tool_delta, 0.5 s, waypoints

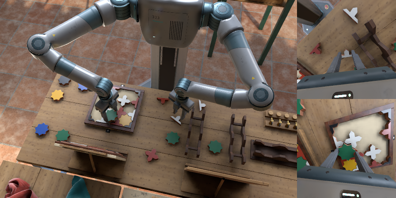R -215 1365 756, 0 100 0, 57 0 82, 69. L 155 1377 760, 1 100 0, 73 0 -68, 42. Base. Camera 1429, -1 85 53, 100 1 0

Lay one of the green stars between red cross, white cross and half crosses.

R500498503500500500490 L500500511500499500500 B500500500
